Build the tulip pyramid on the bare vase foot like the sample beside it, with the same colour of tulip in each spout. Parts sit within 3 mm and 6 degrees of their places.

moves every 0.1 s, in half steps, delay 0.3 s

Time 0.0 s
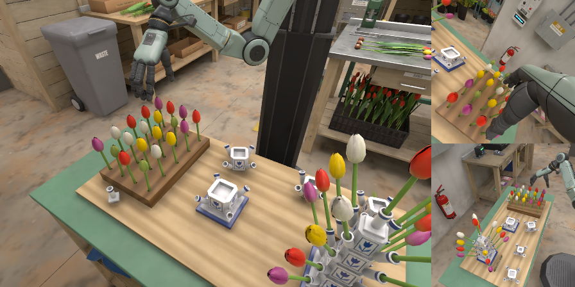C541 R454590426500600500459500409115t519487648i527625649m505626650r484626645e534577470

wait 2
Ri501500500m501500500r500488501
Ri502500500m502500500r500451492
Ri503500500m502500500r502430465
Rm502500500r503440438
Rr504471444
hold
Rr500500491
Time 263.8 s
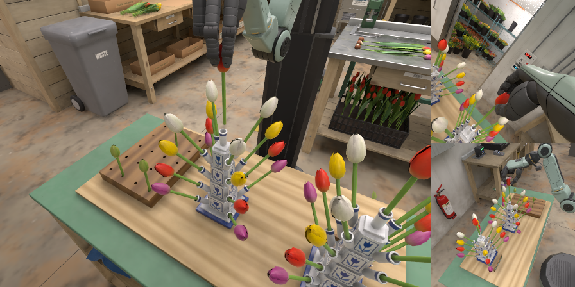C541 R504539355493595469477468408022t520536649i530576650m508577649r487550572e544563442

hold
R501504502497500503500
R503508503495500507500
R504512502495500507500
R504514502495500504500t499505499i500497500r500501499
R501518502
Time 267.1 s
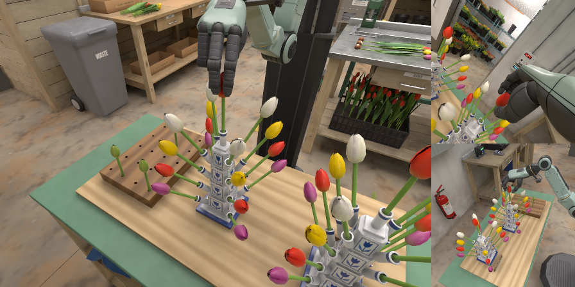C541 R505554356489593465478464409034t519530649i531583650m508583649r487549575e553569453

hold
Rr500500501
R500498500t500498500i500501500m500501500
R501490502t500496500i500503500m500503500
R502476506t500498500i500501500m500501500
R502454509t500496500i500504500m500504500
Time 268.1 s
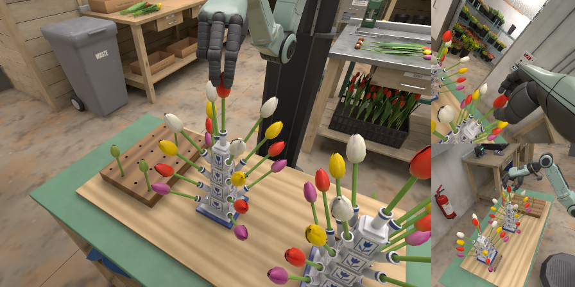C541 R505548357489593465478463409040t519526649i531585650m509586649r487548580e551568451

R529424504497508490500
R523448502498506491500
R513470500
R506486501500500497500
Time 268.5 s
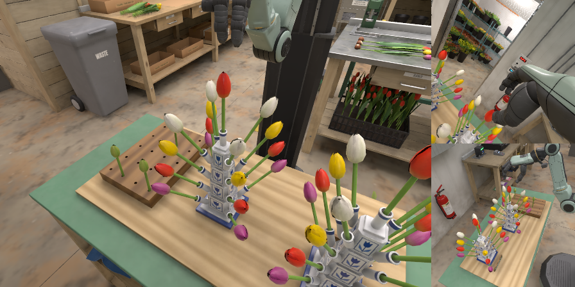C541 R510529359492592463474462411059t519517649i531595650m509595650r487548580e543563441

hold
R500498500
hold
hold
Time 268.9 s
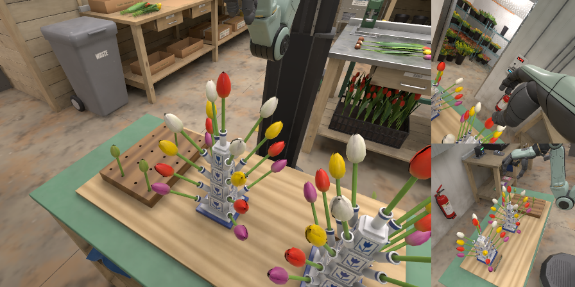C541 R513521359495592462470463412060t519517649i531595650m509596650r487548580e540559435

hold
hold
hold
hold
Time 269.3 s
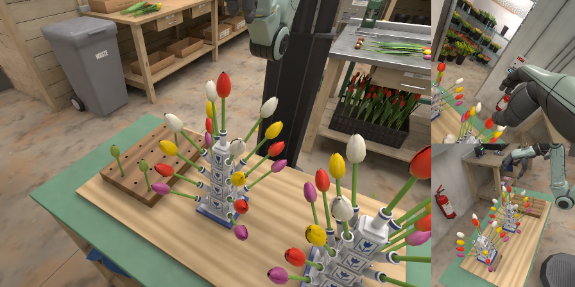C541 R513521359495592462470463412060t519517649i531595650m509596650r487548580e540559435

hold
hold
hold
hold
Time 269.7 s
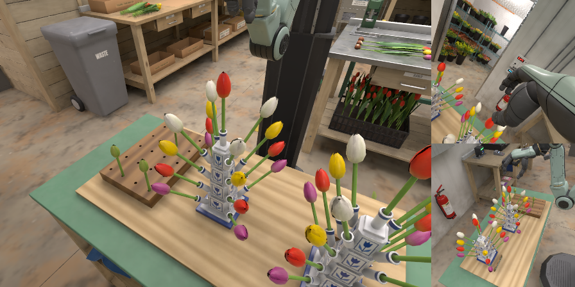C541 R513521359495592462470463412060t519517649i531595650m509596650r487548580e540559435

done
